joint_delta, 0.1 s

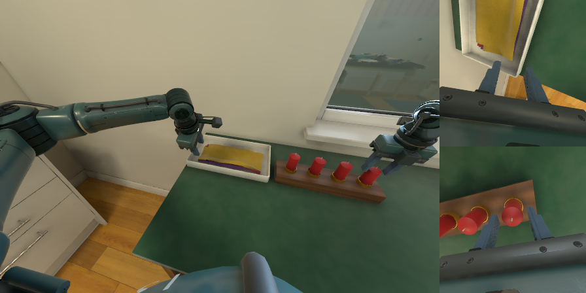R joints 107 57 -116 77 -81 74 -157, 547 -409 113, 13 0 -99, -9 -100 -1, 49. L joints 90 44 -90 104 72 -78 -33, 533 174 128, 38 -4 -93, -92 7 -38, 41. Torso joints 312. Base. Camera 114 16 482, 77 15 -62, 19 -98 0

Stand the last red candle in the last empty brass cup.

R534507514509504544502505 L521518515541520470516512 B500500500
